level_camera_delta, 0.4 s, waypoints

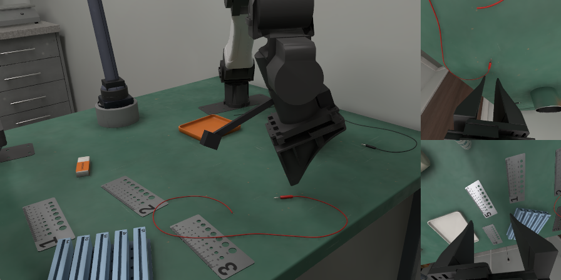R -314 222 408, 3 100 -4, 85 -1 52, 75. L 110 303 530, 37 93 3, -4 -1 100, 23. Camera 342, -2 41 91, 100 4 0

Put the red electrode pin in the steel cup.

L498511491498498498495
